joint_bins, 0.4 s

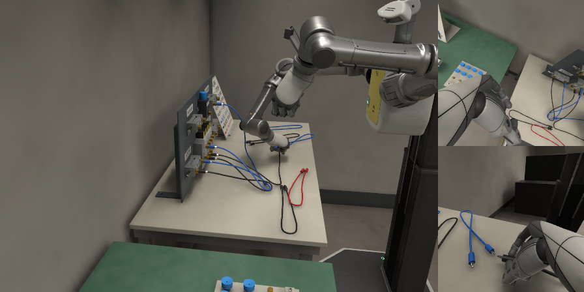R joints 78 31 -113 73 -73 95 59, 482 -227 29, 6 -55 -83, -100 -9 -1, 0, tips 18 38 121, 20 61 123, 7 48 68, -11 46 60. L joints 68 115 -65 88 -51 83 -130, 457 504 463, -12 -74 -66, -59 -48 64, 12, tips 16 -30 122, 18 -71 123, 6 -47 80, -11 -43 71. Torso joints 743. Base. Camera 471 1555 759, 16 -91 -37, -99 -17 0

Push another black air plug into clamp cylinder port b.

163 145 127 181 112 129 122 1 129 131 126 129 125 126 128 128 128 128 129 128 128 128 127 129 128 127 128 31 128 128 128 128 128 128 128 128 128 128 128 128 130 128 128 128
